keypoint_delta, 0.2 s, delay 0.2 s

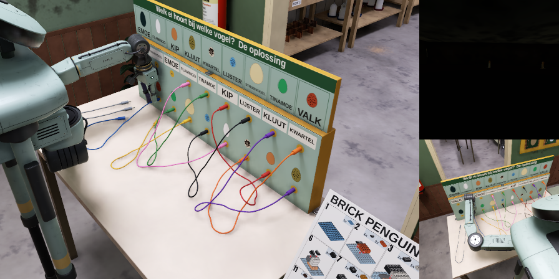R -236 850 1494, 12 99 10, 65 0 -76, 12. Base. Camera 922, 0 58 82, 100 0 0

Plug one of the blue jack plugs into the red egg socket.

R498500499492500511510500489 B501500500
